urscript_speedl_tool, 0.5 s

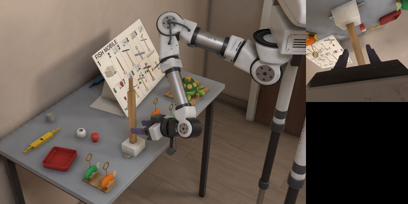R -53 914 1168, -76 38 53, -59 -8 -80, 53. Base. Camera 1040, 0 57 82, 100 0 0

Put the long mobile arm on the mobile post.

speedl(in_tool([0.003, 0.003, -0.076, 0.07, 0.60, 0.41]), a=5)
rq_move(102)
set_base([0.000, 0.000, 0.000])
